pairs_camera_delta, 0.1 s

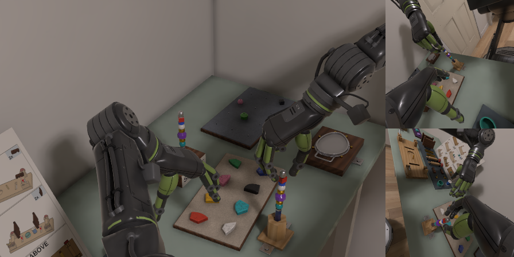R 167 78 955, 4 82 57, -99 10 -7, 20, tips 15 29 124, 24 64 125, 6 64 125, -10 40 66, -22 39 59. L -12 138 939, 5 82 56, -90 28 -33, 96, tips 15 12 123, 21 -106 124, 4 -106 125, -13 -107 122, -28 -104 102. Base. Camera 789, -3 -82 -57

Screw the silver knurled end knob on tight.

R: position x=+0 y=-2 z=+1 rotation rx=-0.4 ry=-15.4 rz=-10.3 thumb thumb_x=+0 thumb_y=+0 thumb_z=+0 middle middle_x=+0 middle_y=+0 middle_z=+0 ring ring_x=+0 ring_y=+0 ring_z=+0 little little_x=+0 little_y=+0 little_z=-1 | L: position x=+0 y=+0 z=+0 rotation rx=-0.1 ry=+0.0 rz=+0.0 | base forward=+0 left=+0 turn_left=+0.0
